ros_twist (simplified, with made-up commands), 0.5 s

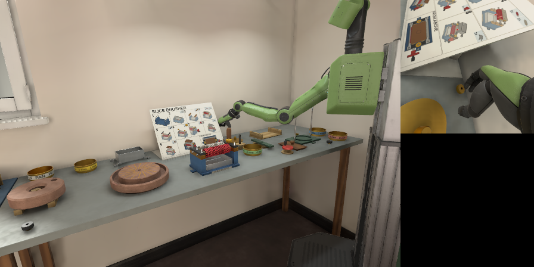R 734 -226 57, 13 -28 -95, 97 23 7, 45, tips 15 17 124, 24 77 126, 6 77 126, -10 41 66. Base. Camera 139 1170 438, 47 -85 -25, -88 -47 -5

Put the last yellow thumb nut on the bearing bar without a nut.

twist: {linear: {x: 0.066, y: 0.013, z: -0.036}, angular: {x: 0.02, y: 0.00, z: 0.02}}
gripper: {position: 0.045}
thumb: {thumb_x: 0.000, thumb_y: 0.000, thumb_z: 0.000}
index: {index_x: 0.000, index_y: 0.000, index_z: 0.000}
middle: {middle_x: 0.000, middle_y: 0.000, middle_z: 0.000}
ring: {ring_x: 0.000, ring_y: 0.000, ring_z: 0.000}
cmd_vel: {linear: {x: 0.000, y: 0.000}, angular: {z: 0.000}}
